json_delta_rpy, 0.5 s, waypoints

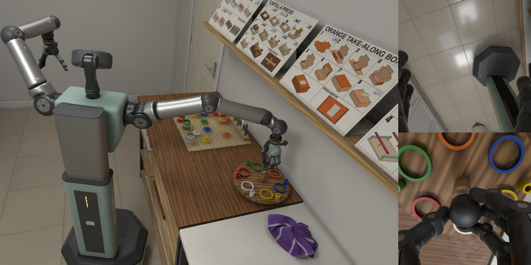R 8 -909 161, -2 -2 -100, -81 -58 3, 34, tips 0 -26 145, 23 14 146, 0 26 146, -23 8 147. L 490 413 319, 0 0 -100, 0 -100 0, 126, tips 0 76 145, 23 -74 147, 0 -74 147, -23 -74 147. Base. Camera -1114 -498 1104, 81 -2 -58, 6 -99 12

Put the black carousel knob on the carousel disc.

{"right": {"position": {"x": -0.5, "y": 2.6, "z": -9.8}, "rotation": {"roll": 1.0, "pitch": -0.8, "yaw": 0.0}, "grip": 0.16, "thumb": {"thumb_x": 0.0, "thumb_y": 10.0, "thumb_z": -3.0}, "index": {"index_x": 0.0, "index_y": -6.8, "index_z": -2.7}, "middle": {"middle_x": 0.0, "middle_y": -5.9, "middle_z": -1.6}, "ring": {"ring_x": 0.0, "ring_y": -4.3, "ring_z": -2.3}}, "left": {"position": {"x": -0.1, "y": -0.1, "z": 0.2}, "rotation": {"roll": 0.0, "pitch": -0.1, "yaw": 0.0}}, "base": {"forward": -0.1, "left": -0.1, "turn_left": 0.0}}
